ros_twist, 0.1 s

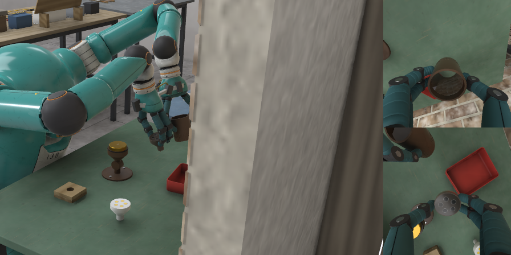R 462 -22 989, 21 19 -96, 85 -51 8, 40, tips 0 -29 145, 12 28 147, -12 28 147. L 480 129 975, 31 -8 -95, 60 79 12, 49, tips 0 35 145, 12 -31 146, -12 -32 146. Camera 920 -1236 1563, -26 88 -38, 95 31 7

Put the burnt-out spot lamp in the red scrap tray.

right_twist: {linear: {x: 0.133, y: 0.013, z: -0.053}, angular: {x: 0.32, y: -0.23, z: -0.57}}
right_gripper: {position: 0.025}
right_thumb: {thumb_x: 0.000, thumb_y: 0.000, thumb_z: 0.000}
right_index: {index_x: 0.000, index_y: 0.000, index_z: 0.000}
right_middle: {middle_x: 0.000, middle_y: 0.000, middle_z: 0.000}
left_twist: {linear: {x: 0.000, y: 0.000, z: 0.000}, angular: {x: 0.00, y: 0.00, z: 0.00}}
left_gripper: {position: 0.034}
left_thumb: {thumb_x: 0.000, thumb_y: 0.000, thumb_z: 0.000}
left_index: {index_x: 0.000, index_y: 0.000, index_z: 0.000}
left_middle: {middle_x: 0.000, middle_y: 0.000, middle_z: 0.000}
